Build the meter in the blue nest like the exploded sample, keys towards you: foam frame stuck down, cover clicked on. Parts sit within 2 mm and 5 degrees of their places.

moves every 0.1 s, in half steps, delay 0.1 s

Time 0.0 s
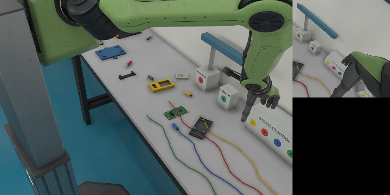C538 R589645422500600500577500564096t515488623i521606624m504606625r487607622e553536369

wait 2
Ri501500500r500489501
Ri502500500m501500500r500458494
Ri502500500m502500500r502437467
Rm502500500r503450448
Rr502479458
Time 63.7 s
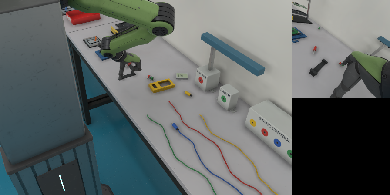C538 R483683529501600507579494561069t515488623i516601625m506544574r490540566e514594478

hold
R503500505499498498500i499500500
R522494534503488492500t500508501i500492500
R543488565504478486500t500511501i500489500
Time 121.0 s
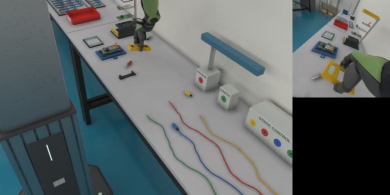C538 R485677587491598482465514593052t515513624i524580625m506580625r490542556e488568537

B500500569
B500500563
B501500553
B501500539
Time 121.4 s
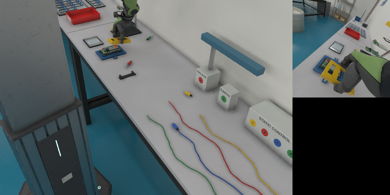C538 R457677603495598481447514584052t515513624i524580625m506580625r490542556e472568554

R502500500 B500500523
Rt501528495r500501500
R506500497
hold
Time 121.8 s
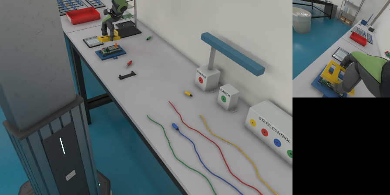C538 R449677607497598480442514580052t515513624i524580625m506580625r490543556e468568557

hold
hold
hold
hold
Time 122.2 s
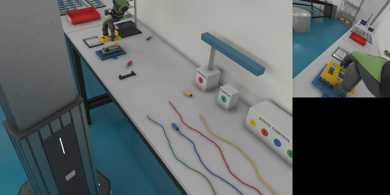C538 R450678607497598481443514581052t515513624i524580625m506580625r490543556e468568557

R499520496512504498500
R499540494522508496500
R499546492524510496500
R497542494520508496500
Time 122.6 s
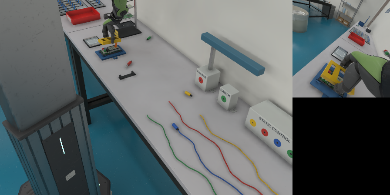C538 R450683606498600490446507584052t515513624i524580625m506580625r490543556e471576549

R497538496516506497500
R498532498512506498500
R498518500
hold
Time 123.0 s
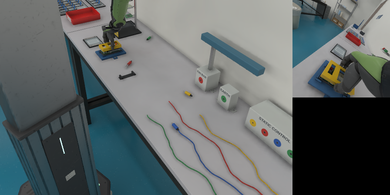C538 R449690606499600501450499587052t515513624i524580625m506580625r490543556e472585543

hold
R500500500500500500500
hold
R500508500e500508500
R500518500e500518500
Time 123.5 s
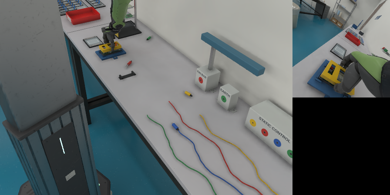C538 R449691606499600501450499587052t515513624i524580625m506580625r490543556e472586543

R500522500e500522500
R500514500
hold
hold
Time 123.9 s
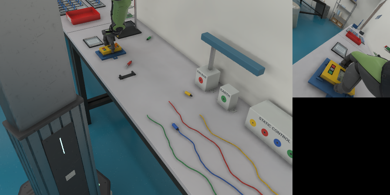C538 R449694606499600501450498587052t514513624i524580625m506580625r490543556e472588543

R500502500
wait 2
R500506500e500506500
R500514500e500514500
R500518500e500518500
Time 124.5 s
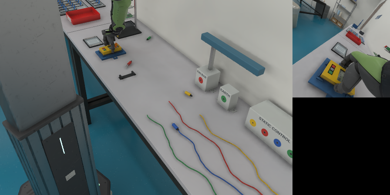C538 R449694606499600501450499587052t514512624i524579625m506580625r490543556e472589543

hold
hold
R502514498500500500500
hold
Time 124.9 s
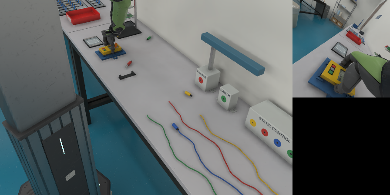C538 R449695607500600501450499587052t514511624i523578625m506579624r490543556e472590544

hold
R502508498498500500500t501515498i500494499m500494499
R502502498496498501500t500499500i500499500m500499500
R502502498496498501500t500498500i500501500m500501500
